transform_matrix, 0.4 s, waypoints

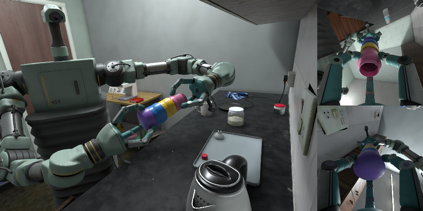R 436 284 268, -28 93 25, -87 -35 36, 63, tips 0 -41 146, 34 18 146, -34 18 146. L 403 405 298, 27 -93 -25, 93 31 -17, 46, tips 0 29 145, 27 -17 145, -28 -17 146. Base. Camera 916 201 469, -92 24 -31, 28 96 -8
right matrix: -0.419 -0.865 -0.276 0.436 0.117 -0.353 0.928 0.284 -0.901 0.357 0.249 0.268; gripper: 0.063; thumb: 0.000 -0.041 0.146; index: 0.034 0.018 0.146; middle: -0.034 0.018 0.146
left matrix: -0.239 0.934 0.266 0.403 0.188 0.313 -0.931 0.405 -0.953 -0.172 -0.250 0.298; gripper: 0.046; thumb: 0.000 0.029 0.145; index: 0.027 -0.017 0.145; middle: -0.028 -0.017 0.146
base: 0.000 0.000 0.000

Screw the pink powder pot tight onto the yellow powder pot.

right matrix: -0.950 -0.154 -0.272 0.436 -0.219 -0.291 0.931 0.285 -0.223 0.944 0.243 0.270; gripper: 0.048; thumb: -0.001 -0.004 0.131; index: -0.002 -0.002 0.127; middle: 0.005 -0.011 0.121
left matrix: 0.627 0.728 0.278 0.403 0.380 0.026 -0.925 0.402 -0.680 0.686 -0.260 0.300; gripper: 0.031; thumb: 0.000 -0.004 0.128; index: -0.012 0.006 0.119; middle: 0.013 0.008 0.118
